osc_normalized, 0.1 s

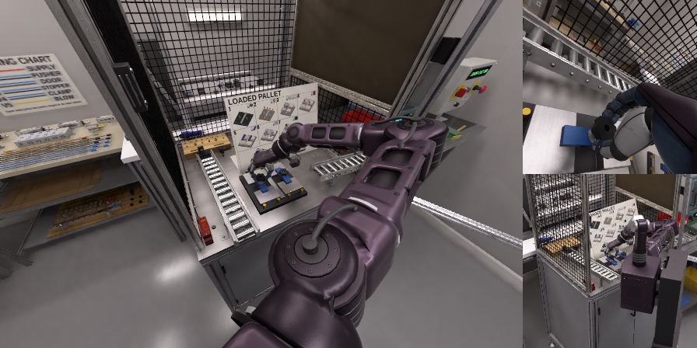R 319 -467 78, 10 6 -99, 89 44 11, 31, tips 12 16 104, 20 59 105, 5 60 105, -8 36 47, -18 35 43. Base. Head -60 43. Camera 91 -76 515, 36 -63 -68, -87 -50 0

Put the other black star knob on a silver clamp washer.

[-0.001, 0.000, -0.008, 0.000, 0.000, 0.000, 0.62, 0.000, 0.000, 0.000, 0.000, 0.000, 0.000, 0.000, 0.000, 0.000, 0.000, 0.000, 0.000, 0.000, 0.000, 0.000, 0.000, 0.000, 0.000, 0.000, 0.000]
